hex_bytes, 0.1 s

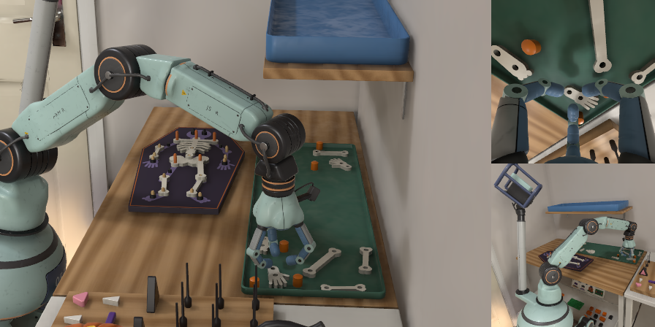R 65 719 1245, 2 100 2, 18 2 -98, 31, tips 0 -24 132, 20 11 133, -21 12 133. Base. Camera 745, 0 38 92, 100 -1 0

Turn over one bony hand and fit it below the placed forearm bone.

7E17ED7F97F27E381CC88800800800800800800800800800800800800
